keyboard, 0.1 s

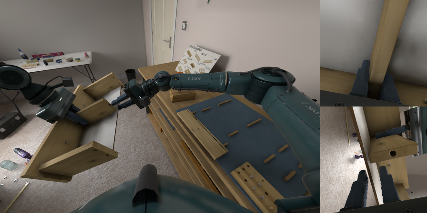R -173 291 330, -89 42 -16, -41 -91 -11, 20. L -291 321 279, 42 90 11, 18 3 -98, 14. Base. Head -5 42. Camera 551, 0 67 74, 100 0 0

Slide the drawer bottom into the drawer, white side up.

R> d1 L> x14
